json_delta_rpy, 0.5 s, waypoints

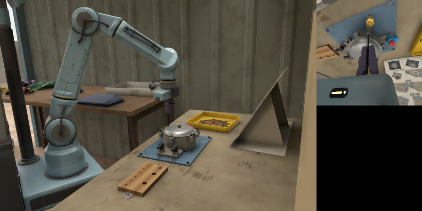R 447 -166 139, -1 2 -100, 90 43 0, 3. Base. Camera -103 -985 405, 51 83 -24, 85 -53 -4

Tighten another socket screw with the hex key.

{"arm": {"position": {"x": -0.7, "y": -0.9, "z": -4.0}, "rotation": {"roll": 0.1, "pitch": 0.0, "yaw": -31.9}, "grip": 0.00}}
